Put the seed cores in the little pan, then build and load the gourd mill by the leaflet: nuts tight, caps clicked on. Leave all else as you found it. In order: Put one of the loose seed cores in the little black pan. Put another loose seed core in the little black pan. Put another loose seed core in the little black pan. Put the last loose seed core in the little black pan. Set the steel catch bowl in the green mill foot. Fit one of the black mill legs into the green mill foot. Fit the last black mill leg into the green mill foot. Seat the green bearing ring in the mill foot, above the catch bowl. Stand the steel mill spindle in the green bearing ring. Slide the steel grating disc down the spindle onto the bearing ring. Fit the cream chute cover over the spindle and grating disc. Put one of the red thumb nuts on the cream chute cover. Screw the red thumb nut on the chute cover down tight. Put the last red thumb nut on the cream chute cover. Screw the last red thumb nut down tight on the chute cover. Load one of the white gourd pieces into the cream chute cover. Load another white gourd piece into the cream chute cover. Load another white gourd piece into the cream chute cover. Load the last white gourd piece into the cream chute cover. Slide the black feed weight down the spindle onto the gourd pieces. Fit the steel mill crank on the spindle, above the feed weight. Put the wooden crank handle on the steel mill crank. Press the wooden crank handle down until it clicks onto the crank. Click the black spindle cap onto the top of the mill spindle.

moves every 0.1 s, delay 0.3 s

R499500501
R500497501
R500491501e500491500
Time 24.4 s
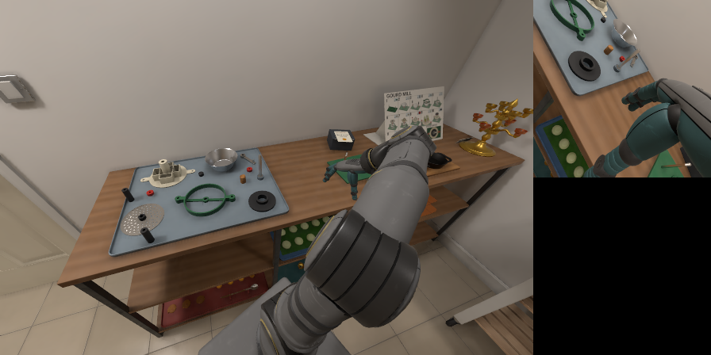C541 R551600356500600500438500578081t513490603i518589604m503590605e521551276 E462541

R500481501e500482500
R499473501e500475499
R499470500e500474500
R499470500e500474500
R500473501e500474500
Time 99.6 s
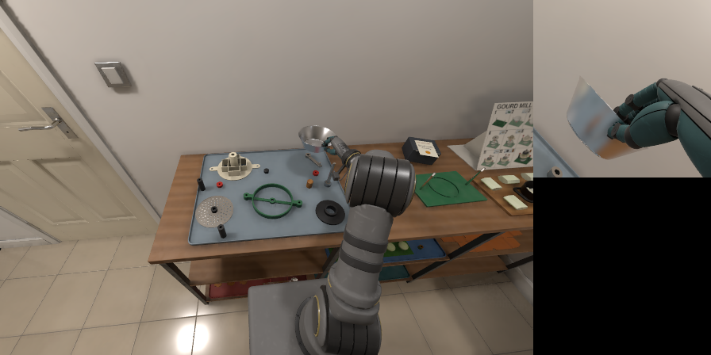C547 R555621403475569568476427564000t513537604i521546605m505546605e540560303 E494547

B492428500
B492427500
B492425499
B492425499
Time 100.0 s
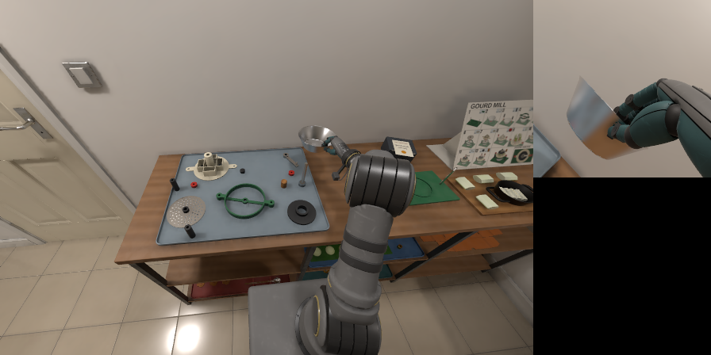C547 R555621403475569568476427564000t513537604i521546605m505546605e538561303 E494547

B492426499
Rt504531481i495480490m499481488 B492428500
B493430500
B493433499
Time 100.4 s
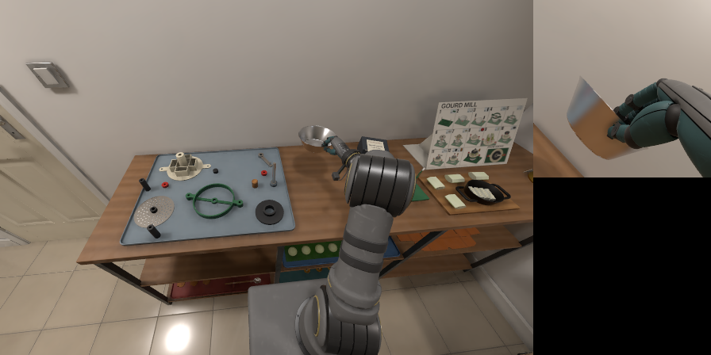C547 R555621403475569568476427564000t513537604i521546605m505546605e538561303 E494547

B493437499
B494442499
B495448500
B495453500
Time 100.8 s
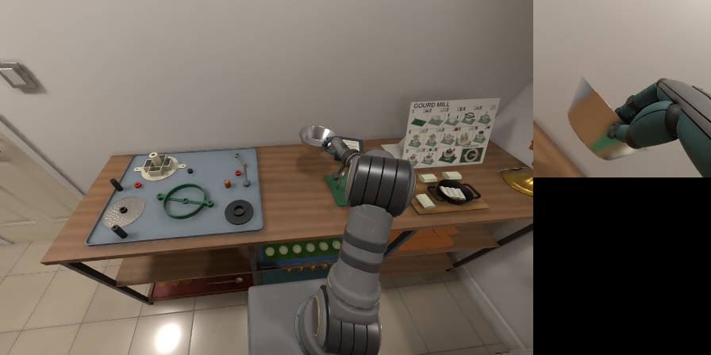C547 R555621403475569568476427564000t513537604i519546606m505546605e539561303 E494547

B495459500
B496466499
B497474500
B498481500
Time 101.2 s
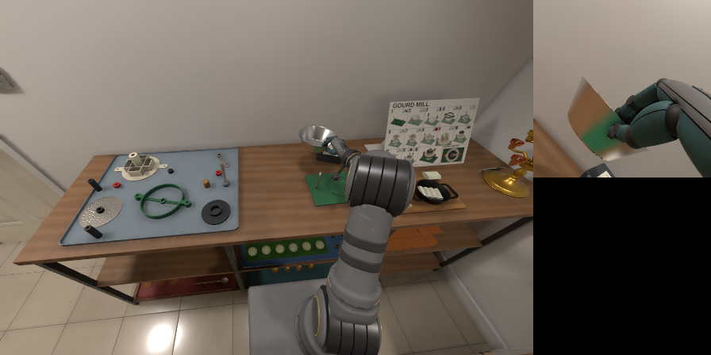C547 R555621403475569568476427564000t513537604i519546606m505546605e540561303 E494547

B499488500
hold
hold
hold
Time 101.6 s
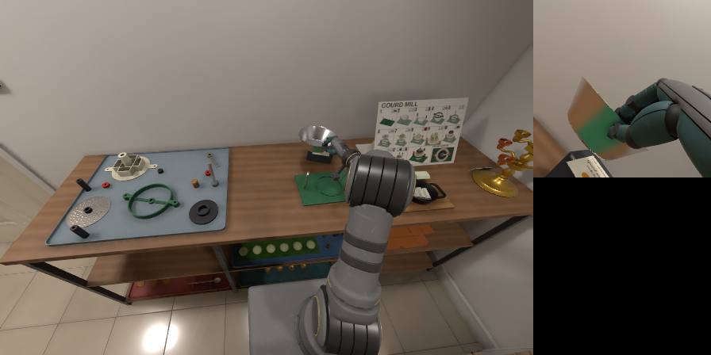C547 R555621403475569568476427564000t513537604i519546606m505546605e541561303 E494547

Rt503530482i496480489m498481487
hold
hold
R506508492500498500500
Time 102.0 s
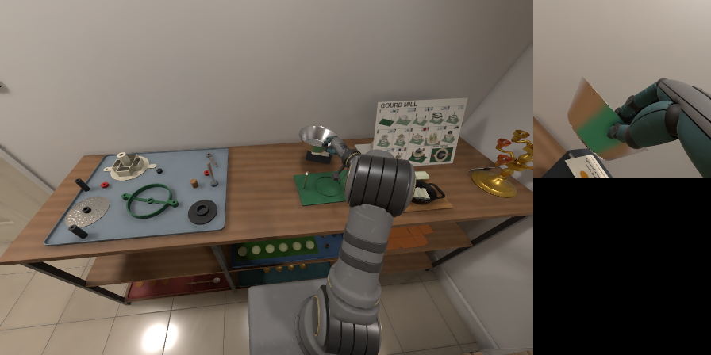C547 R555621403475569568476427564000t513537604i519546606m505546605e542560303 E494547

R512517483501495500500
R520527473501493500500
R524533467501491500500
R526536464501490499500
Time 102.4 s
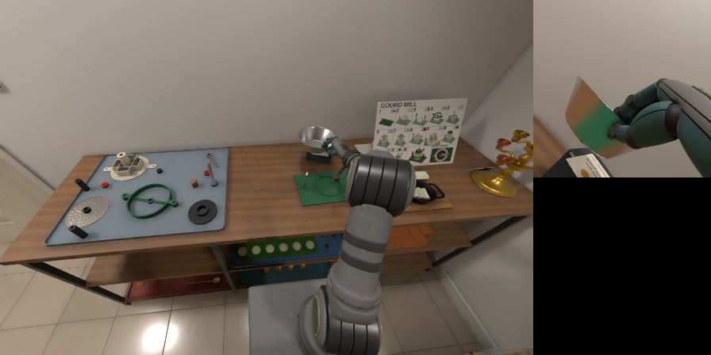C547 R556622402475569568475427564000t513536604i520545605m506546605e543561303 E494547

R527537463501490499500
R527537463501490499500
R527537463501490500500
R524534467501491500500
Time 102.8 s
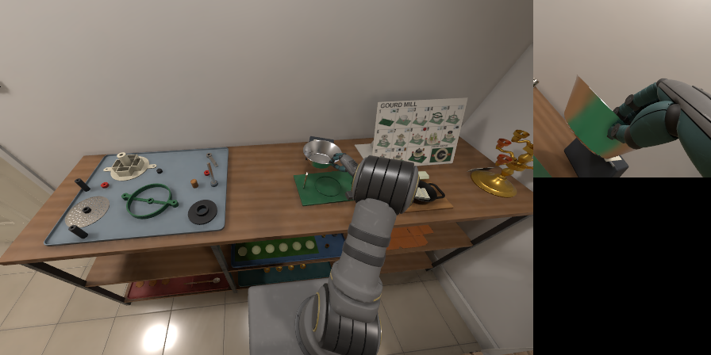C547 R564633390468568566468427560000t513536604i520545605m506546605e548565307 E494547

R519528473501492500500
R511517483
R505508492
hold
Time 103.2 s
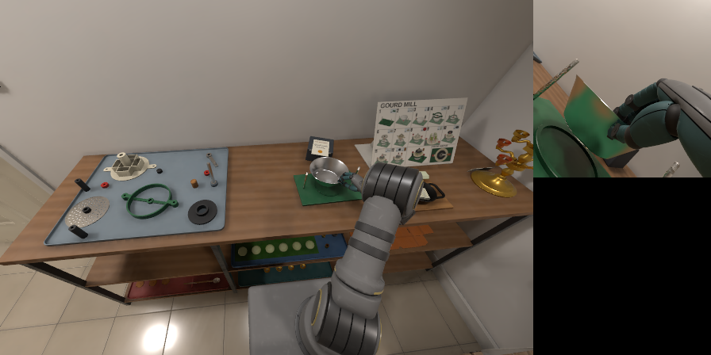C547 R572646378461568563461426555000t513536604i520545605m506546605e557573312 E494547

hold
R500499500
hold
R502500502499500502500
R503503503498500503500
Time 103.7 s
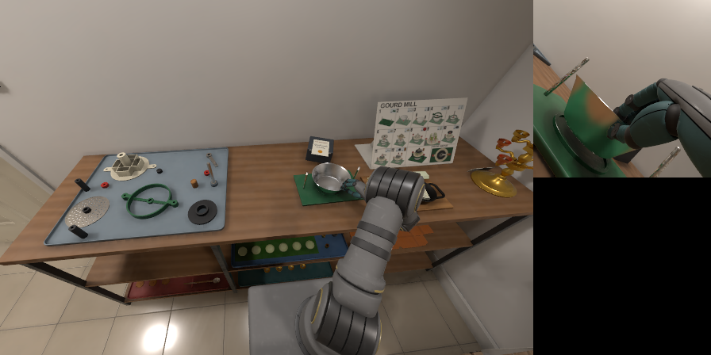C547 R574649375460567562459426554000t513536604i520545605m506546605e561577313 E494547

R503508503
R501513502
R501510501t505531482i495481490m497480486
R500506500
hold
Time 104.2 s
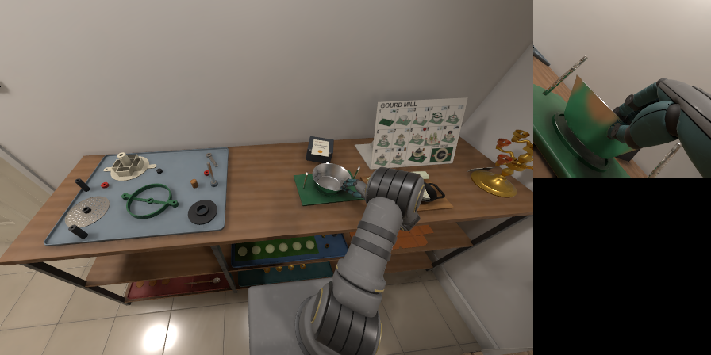C547 R575650376458568561461426555000t513536604i520545605m506546605e562578314 E494547

hold
hold
R500499501t503524488i497485493m498485490
Rt501508497i499495498m499494497
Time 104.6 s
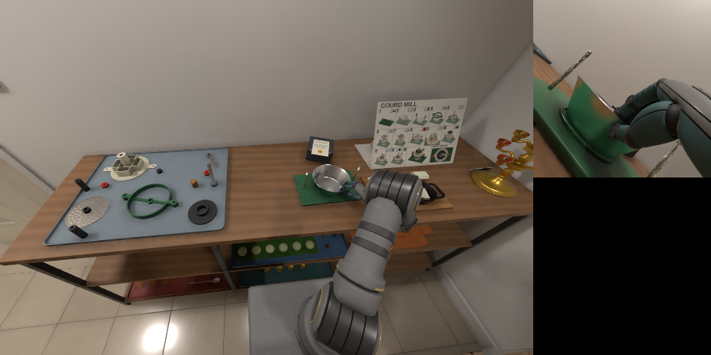C547 R575653376458567561461426555000t513536604i520546605m506546605e563580315 E494547

R500498500t500499500i501500500m500501500
R500499500t500499500i502501500
Rt500499500i501502500m500502500
Rt500498500i500502500
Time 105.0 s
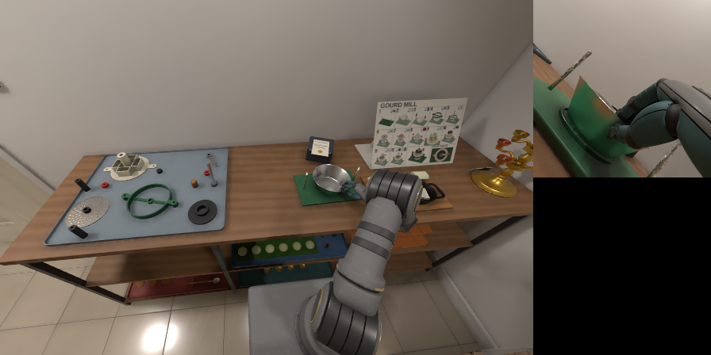C547 R575653376458568561461426555000t513536604i517546605m505546606e562580315 E494547

Rt500494499i500505499m500505499
Rt500490499i500507499m500506499
Rt500492500i500505500
Ri500502500m500502500
R502497498
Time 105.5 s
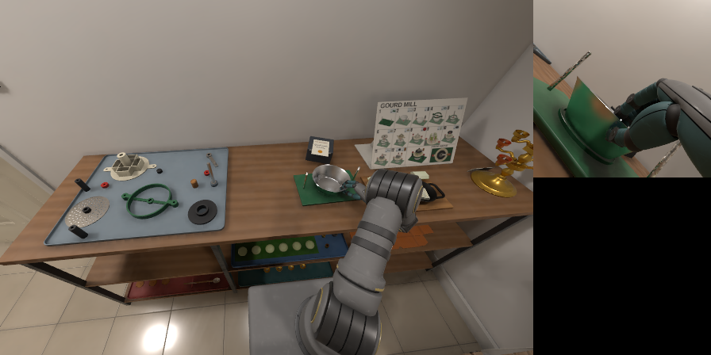C547 R575653376458567561461426555004t513532604i520549605m506549606e562580314 E494547

R507488491
R506480483499498500500t500496500i500504500m500504500
R491475480498495498500t500491500i500510500m500510500
R472478480497491496500
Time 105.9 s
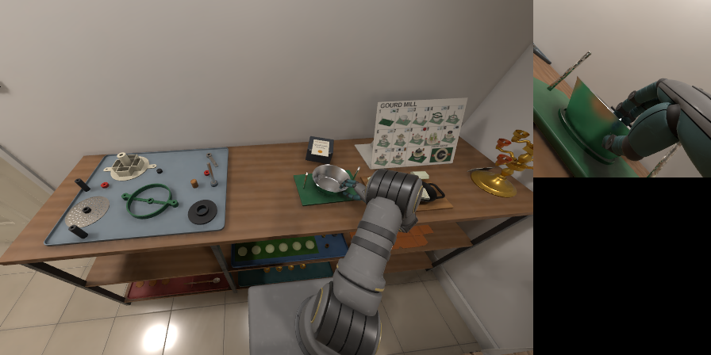C547 R575652376458567561461426555017t513524604i520554605m506554605e562580314 E494547

R454486483496487494500
R448497484496486493500e472479493
R450505486496487494500
R459509489497489495500
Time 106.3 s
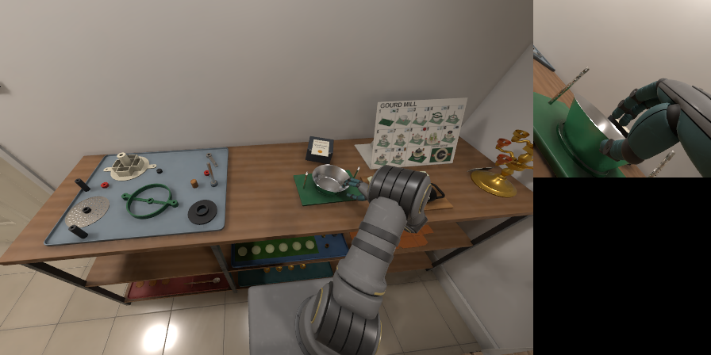C547 R573645370457569558457428555031t513518604i520561605m506561605e560573310 E494547

R476506494
hold
R498501500
hold
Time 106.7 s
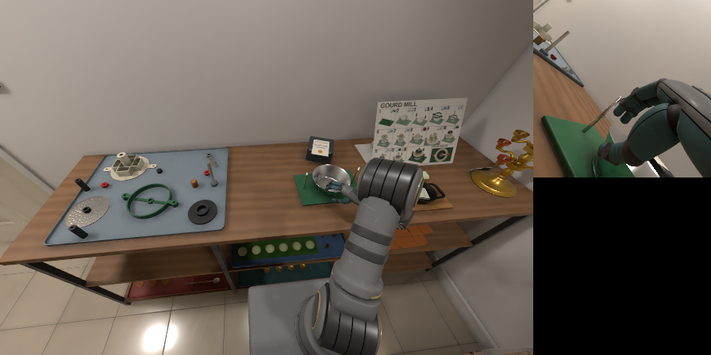C547 R556646364454575548444434550035t513515604i520564605m506564605e551567308 E494547

R500500500
B500501500
B502507500
B504518500
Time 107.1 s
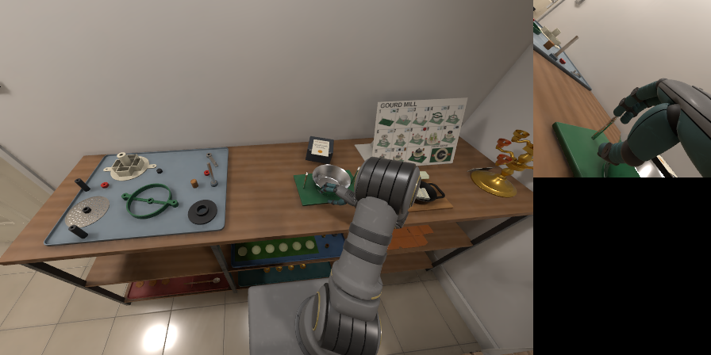C547 R554647363454576546442435549035t513515604i520564605m506564605e550567308 E494547

B507531500
B509542500
B511551500
B513558500
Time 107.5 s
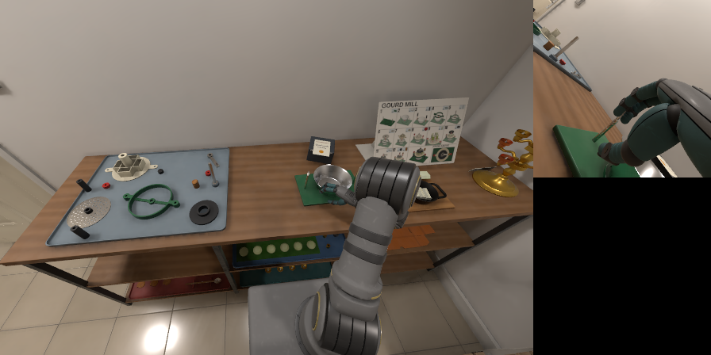C547 R553647363453576546442435549035t513515604i520564605m506564605e549567308 E494547

B514563500
B515566500
B515566500
B515565500
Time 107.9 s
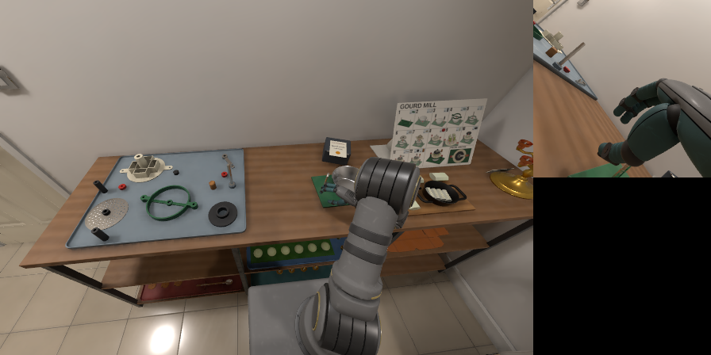C547 R554646363454576546442435549035t513515604i520564605m506564605e550567308 E494547

B514561500
B512555500
B510546500
B508536500
